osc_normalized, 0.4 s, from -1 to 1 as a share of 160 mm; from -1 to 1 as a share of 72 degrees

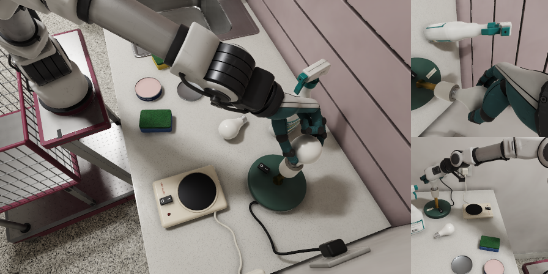R 753 -671 219, 14 -75 -64, 97 25 -8, 54, tips 15 10 125, 24 78 125, 6 79 125, -10 42 56. Camera 471 -778 657, 22 42 -88, 91 -41 3

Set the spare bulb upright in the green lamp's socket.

[0.005, 0.001, 0.010, 0.067, 0.012, 0.032, -0.43, -0.004, -0.049, 0.000, 0.000, 0.060, 0.001, 0.000, 0.060, 0.001, 0.000, -0.010, 0.032]
